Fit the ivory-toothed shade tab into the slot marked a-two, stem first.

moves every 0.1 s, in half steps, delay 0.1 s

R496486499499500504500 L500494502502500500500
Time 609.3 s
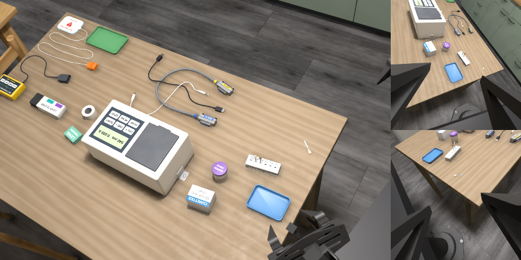C557 R585762423426563475466497594066 L509729327472565571592496540066

L496492512
L490488527504502499496
L482480556508504499500
L474468587514510502500
L478460616520514503500
L485456635526520504496
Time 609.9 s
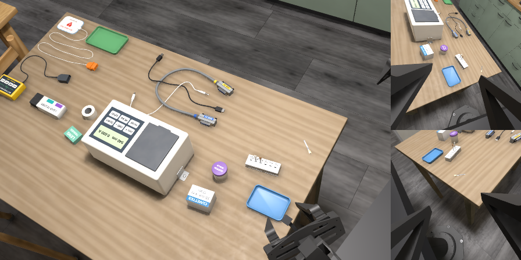C557 R585762423426563475466497594066 L507728332474563573592494538062

L497454647528524502500
L509454651532528501500
L521454650535526499500
L527454649539526497496
L531456652541522498500
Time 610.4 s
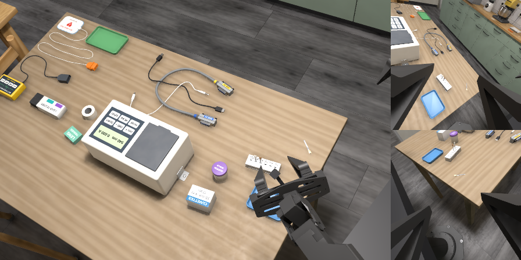C557 R585762423426563475466497594066 L507721359487549586597490521058

L531458652541516498500
L525476651537506495500
L518502646527496494496
L512540633511488493500
L510574618495482493500
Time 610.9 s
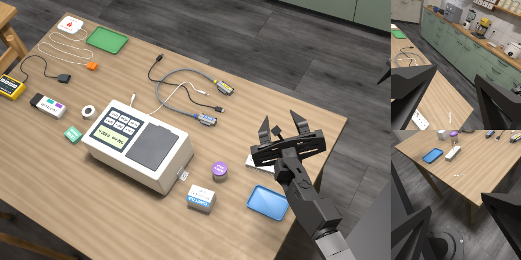C557 R585762423426563475466497594066 L513717387497527596599488506050

L514598603483482494500
L519610592478482495496
L527618581476484499500
L532620573475486503500
L538626560473488504500
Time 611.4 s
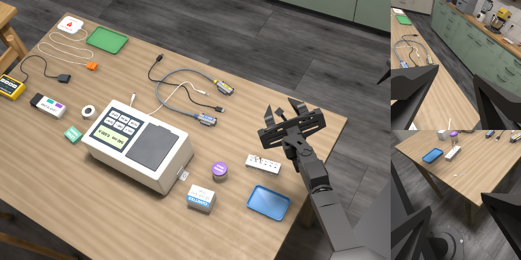C557 R585762423426563475466497594066 L515736407487537592597486519046

L540630546471490508496
L544634530467494507500
L549634513463498505500
L555632498460502500500
L559628486456504496496
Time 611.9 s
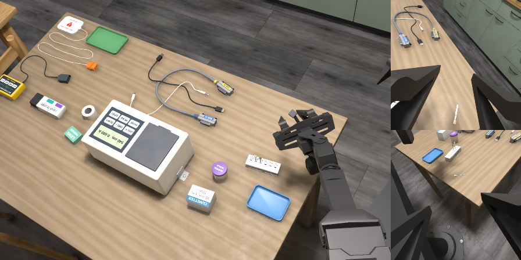C557 R585762423426563475466497594066 L522764414480556580596496527042

L557624480461506492500
L549620479469504492500
L536602485481502493500
L523576491488500496500
L515548496
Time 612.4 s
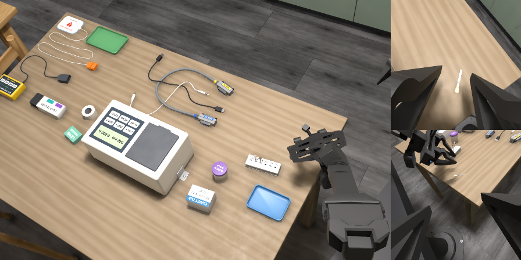C557 R585762423426563475466497594066 L532790410483575564597501524038

L508524499498504500497
L506510501500502500497
hold
L502498500
L502496500502502500500
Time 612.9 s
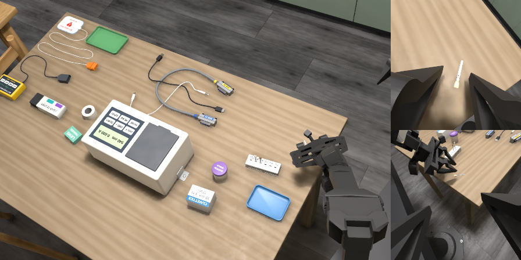C557 R585762423426563475466497594066 L533796409484577562597501524035

hold
hold
L501500506504502499495
L501506510505502497490
L503520510505504497500
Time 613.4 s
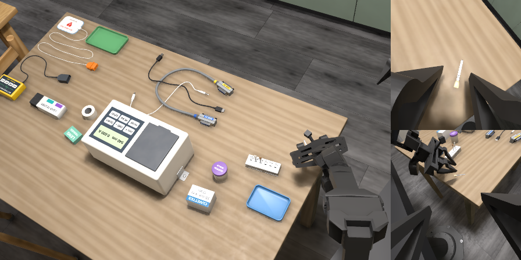C557 R585762423426563475466497594066 L533796409485577562597500524032

L505532511505506497494
L504530513505506497500
L504522513
hold
hold
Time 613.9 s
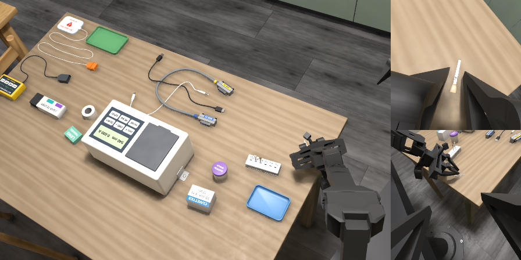C557 R585762423426563475466497594066 L534802411488576564598497522019

L500492512504502501500
hold
hold
L501492510
L503496510502502498500
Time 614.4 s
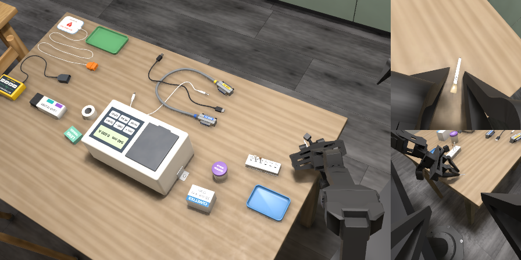C557 R585762423426563475466497594066 L534804411488576564598498521019

L503498510
L503498510
hold
L501492510502502498497
L501492510502502500500
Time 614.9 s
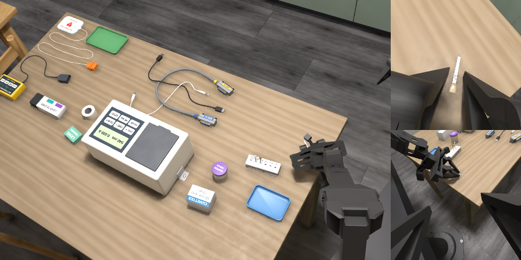C557 R585762423426563475466497594066 L535805411489577563598497520019

hold
L503492510504500499497
hold
L503492508504500499497
L503492508502502500500
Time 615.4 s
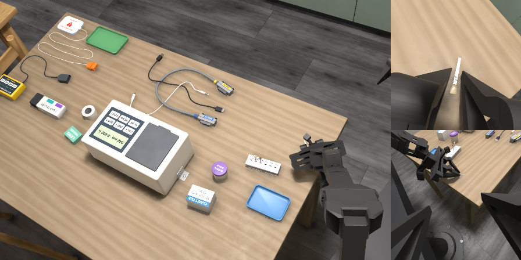C557 R585762423426563475466497594066 L535805411489577563598497520014

L503492507502502500497
hold
L507492507502500498497
hold
L507492507
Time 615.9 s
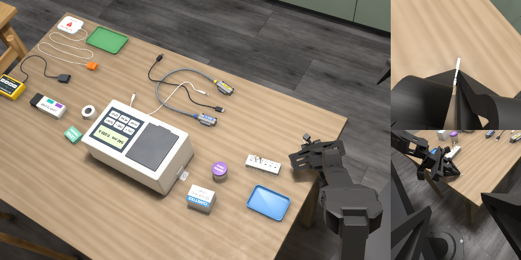C557 R585762423426563475466497594066 L534805411489577563598497520003

L507488507
L507470507506502501500
L509448509508502501507
L509434509510500501500
L507420509
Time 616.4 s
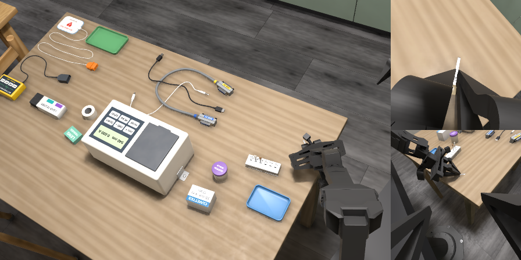C557 R585762423426563475466497594066 L534805411489577563598498519003

L505418509512498500500
L503426508
hold
L501448508510500499500
hold
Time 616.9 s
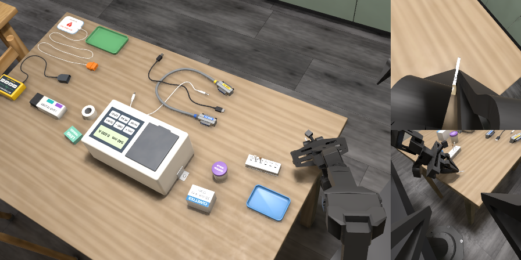C557 R585762423426563475466497594066 L535799411489576564598498519003

hold
L497444510512500502500
L488430510514502504500
L464408511515510520500
L436390511516518541500
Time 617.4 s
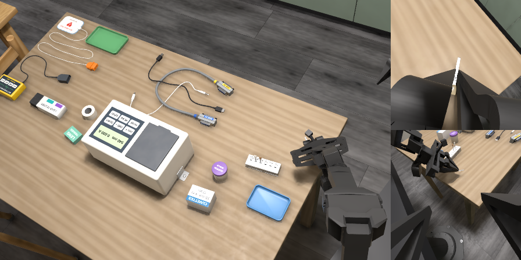C557 R585762423426563475466497594066 L535797411489575565598498519003

L400378510517530567500
L373374510516538589500
L361370511511544605500
L361368511510546613500
L373364510508546616500
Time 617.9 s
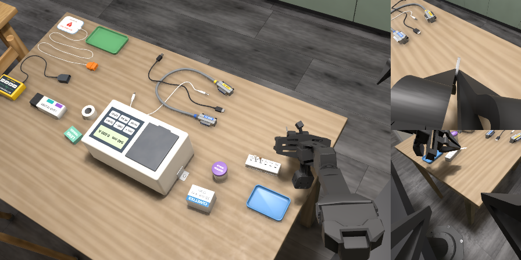C557 R585762423426563475466497594066 L518783412474564573592539499003

L385362510508548616500
L406362509508550618500
L422364507508552618500
L445370506506554618500
L463378503504556618500
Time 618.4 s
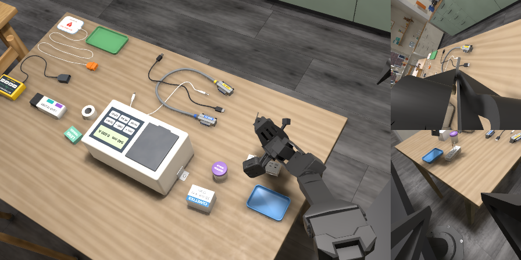C557 R585762423426563475466497594066 L497766415462537585535591476003

L482392497500560615500
L497408492498562613500
L512430484494564610500
L522450475493568608500
L531474464487570603500
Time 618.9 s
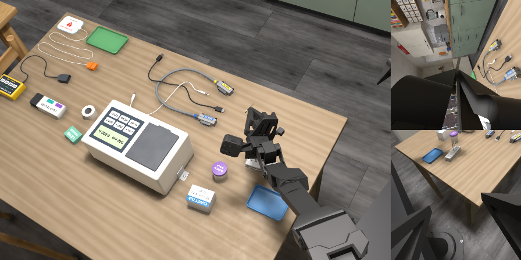C557 R585762423426563475466497594066 L493754415481519596455586474003

L533494452484572599500
L531516440481572594500
L526536429476574587500
L520568416468574580500
L513596407464572572500
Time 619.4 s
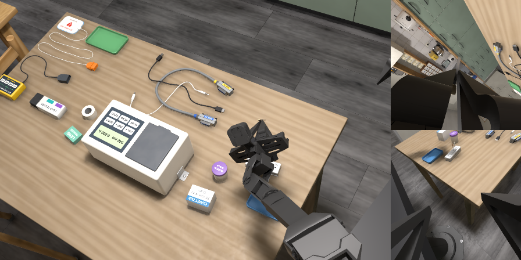C557 R585762423426563475466497594066 L500760407514531594407538501003

L507602406463566561500
L502600413466558552500
L500580441475542537500
L500556472486526524500
L501530492494512513500
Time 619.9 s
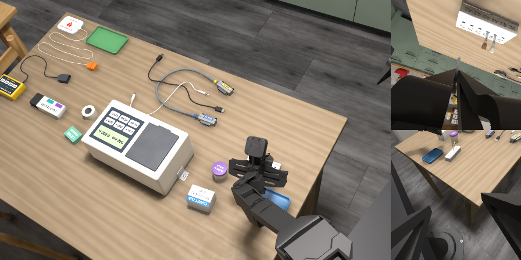C557 R585762423426563475466497594066 L501779391532561573407503538003

hold
hold
hold
L499502506500500502500
L497506510497498504500
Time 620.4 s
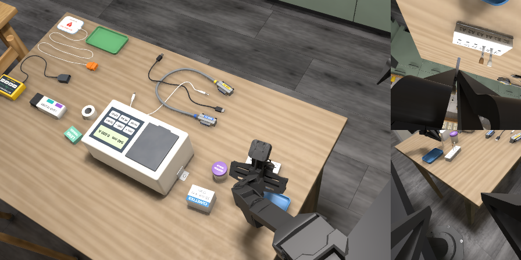C557 R585762423426563475466497594066 L501783390532565569409499542003

L494518517497494506500
L490524525497492508500
L494528529499494508500
L497528532499496508500
L500522528
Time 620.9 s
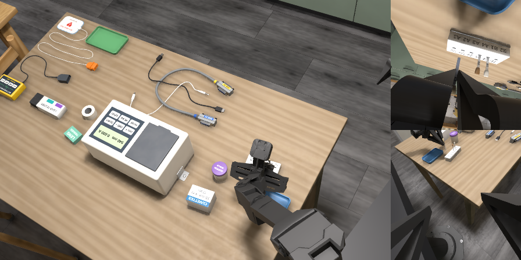C557 R585762423426563475466497594066 L501789392528568568408498540003

L501514522
L499504518
hold
L498492512
hold
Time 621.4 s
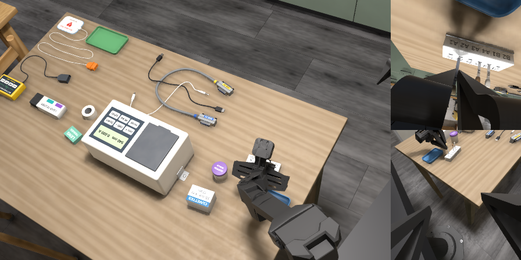C557 R585762423426563475466497594066 L501793394526569567408497539003

hold
L496490512
L496492514504498501500
L498492516
L498492516
L498494516504500503500
L496494514
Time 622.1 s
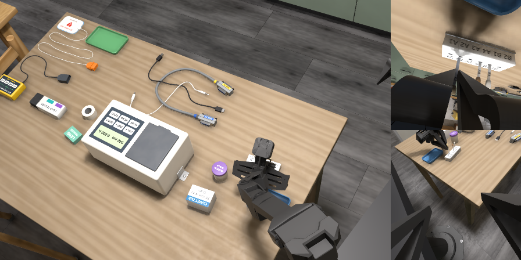C557 R585762423426563475466497594066 L502793395526569567408497538003

L496496512
L497496510
hold
L497494510502500502500
hold
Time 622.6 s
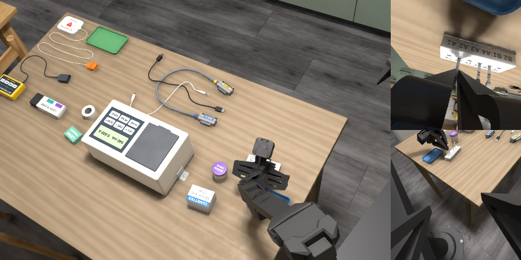C557 R585762423426563475466497594066 L502794395526569568408497539003

hold
L495498503502500500500
L494502499500500500500
L494508497
L494510497
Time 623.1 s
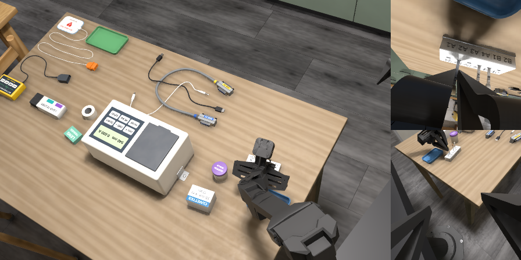C557 R585762423426563475466497594066 L501795395526570567408497539003

L496512497
L498512498
L498510498
L498508500
L498504500500498498490
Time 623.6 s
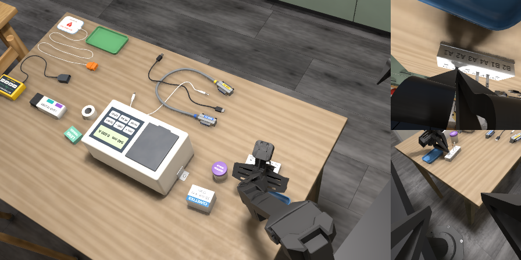C557 R585762423426563475466497594066 L501797394526570567408497539000

hold
hold
hold
L497482506504500503520
hold
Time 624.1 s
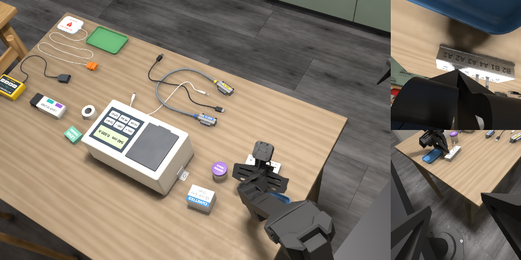C557 R585762423426563475466497594066 L501798394526570567408497539004

hold
hold
hold
L494468501506500501500
L489454494
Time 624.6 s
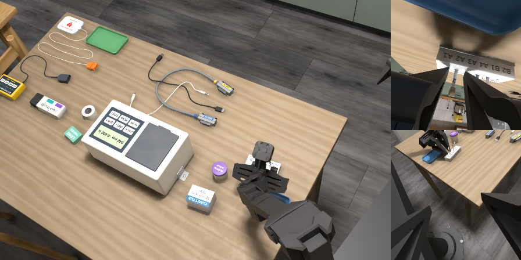C557 R585762423426563475466497594066 L501798394526570567408497539020

L482430481508498501500
L474404468510498503504
L468376457
L467356451509500505509
L468350453509500505500
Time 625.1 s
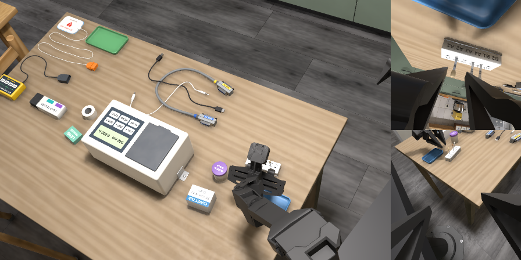C557 R585762423426563475466497594066 L498789389527569567408498539032

L471354460509500507508
L478378469
L483402477
L487426490
L490442497509498507500
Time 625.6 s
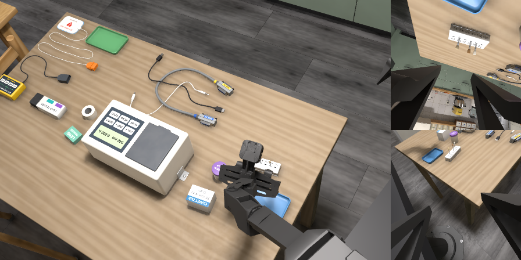C557 R585762423426563475466497594066 L494771381526569568408497538041

hold
hold
hold
hold
hold
